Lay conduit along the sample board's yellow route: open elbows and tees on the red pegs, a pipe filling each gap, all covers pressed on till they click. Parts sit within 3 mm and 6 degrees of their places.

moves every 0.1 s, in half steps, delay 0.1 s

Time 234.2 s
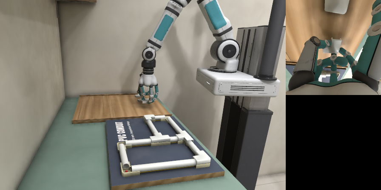C516 R509577505500600500581500441030t500478645i611464630m515519647r488520647l520506593e567431506

R487472399500532500500
R486490387498536500500
R486498387498536500500
R486500387498536500500
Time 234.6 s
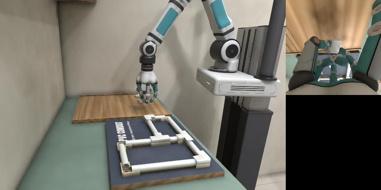C516 R506573484500600500565501424030t500478645i611464630m515519647r488520647l520506593e569431499

R486498387498536500500
R488498387498538500500
R488500387498538500500
R486500387498536500500
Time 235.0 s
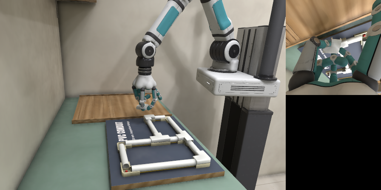C516 R503573458500600501541501409030t500478645i611464630m515519647r488520647l520506593e565434489

R486498387498536500500
R486498387498536500500
R486498387498536500500
R486498387498536502500
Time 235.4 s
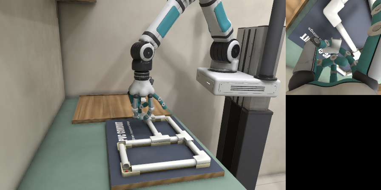C516 R499573433500600501515501401030t500478645i611464630m515519647r488520647l520506593e561440477

R488498387498536502500
R488498389498536500500
R486498389498536500500
R486498387498536500500
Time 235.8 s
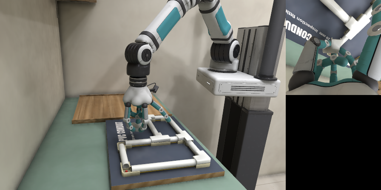C516 R496573407500600501487501401030t500478645i611464630m515519647r488520647l520506593e558450464

R486498387498536502500
R488498389498536502500
R488498391498536500500
R490504407498530500500
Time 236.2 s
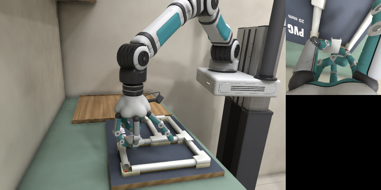C516 R493573378501600501456501410030t500478645i611464630m515519647r488520647l520506593e554469448

R493514429498524502500
R495520458498514502500
R497524480498506502500
R500514494
